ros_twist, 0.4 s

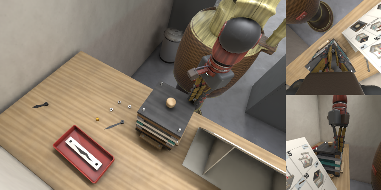R 410 61 194, 0 0 -100, 50 86 0, 12. Base. Camera 813 65 695, -48 -27 -83, -60 80 8

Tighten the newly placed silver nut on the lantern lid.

twist: {linear: {x: 0.001, y: 0.001, z: 0.000}, angular: {x: 0.00, y: -0.01, z: -1.66}}
gripper: {position: 0.000}
cmd_vel: {linear: {x: 0.000, y: 0.000}, angular: {z: 0.000}}
